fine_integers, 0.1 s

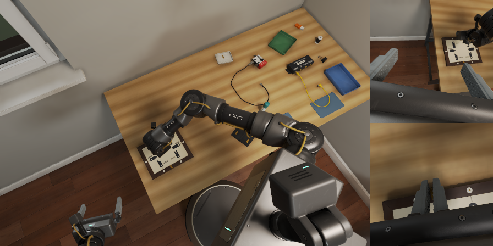R 607 -113 41, 51 -27 -82, -46 -89 0, 8. L 509 242 377, 50 -50 -71, -70 -71 0, 110. Base. Camera 260 101 1188, 20 -30 -93, -84 -55 -1
60709,-11314,4139,27793,-6816,8868,766,50873,24244,37691,24591,-10150,10214,11000,0,0,0

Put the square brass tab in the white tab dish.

60607,-12868,5017,27726,-6791,8969,720,50879,24219,37695,24594,-10152,10213,11000,-16,-1,-3
